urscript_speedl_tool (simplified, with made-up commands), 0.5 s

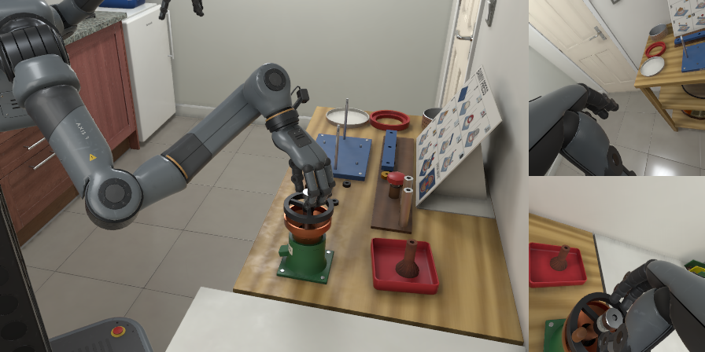R 86 520 835, 2 100 1, 62 0 -78, 41, tips 17 18 123, 26 74 125, 6 75 125, -15 75 121. L -251 330 1545, 0 100 0, -88 0 -47, 96, tips 17 13 122, 29 -106 123, 6 -107 125, -18 -107 121. Camera 705, 0 50 87, 100 1 0

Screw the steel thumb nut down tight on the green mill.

right: speedl(in_tool([0.039, 0.045, 0.006, 0.00, -0.01, -0.41]), a=5)
right: rq_move(149)
right: set_thumb([0.000, 0.001, 0.002])
right: set_index([0.000, 0.000, 0.000])
right: set_middle([0.000, 0.000, 0.000])
right: set_ring([0.000, 0.000, 0.000])
left: speedl(in_tool([-0.002, 0.001, 0.000, 0.00, 0.00, 0.00]), a=5)
left: rq_move(0)
left: set_thumb([0.000, 0.000, 0.000])
left: set_index([0.000, 0.000, 0.000])
left: set_middle([0.000, 0.000, 0.000])
left: set_ring([0.000, 0.000, 0.000])
